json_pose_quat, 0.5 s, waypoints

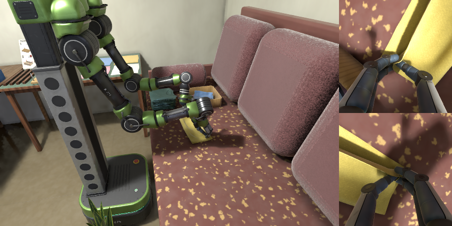R 609 -196 727, 38 4 -93, 63 -75 22, 0, tips 0 -4 145, 12 6 148, -12 4 147. L 581 28 726, 37 -13 -92, -83 -48 -27, 0, tips 0 8 144, 12 -1 146, -12 -4 146. Base. Camera 322 -1043 1454, 9 83 -55, 99 -14 -5
{"right": {"position": [0.609, -0.196, 0.727], "rotation": [0.048, 0.916, 0.352, 0.187], "gripper": 0.000, "thumb": [0.000, -0.004, 0.145], "index": [0.012, 0.006, 0.148], "middle": [-0.012, 0.004, 0.147]}, "left": {"position": [0.581, 0.028, 0.726], "rotation": [0.043, -0.838, 0.507, -0.195], "gripper": 0.000, "thumb": [0.000, 0.008, 0.144], "index": [0.012, -0.001, 0.146], "middle": [-0.012, -0.004, 0.146]}, "base": [0.000, 0.000, 0.000]}

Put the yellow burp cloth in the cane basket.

{"right": {"position": [0.609, -0.196, 0.728], "gripper": 0.038, "thumb": [0.000, -0.028, 0.145], "index": [0.012, 0.027, 0.147], "middle": [-0.012, 0.027, 0.147]}, "left": {"position": [0.581, 0.028, 0.725], "gripper": 0.041, "thumb": [0.000, 0.030, 0.146], "index": [0.012, -0.028, 0.147], "middle": [-0.012, -0.029, 0.146]}}
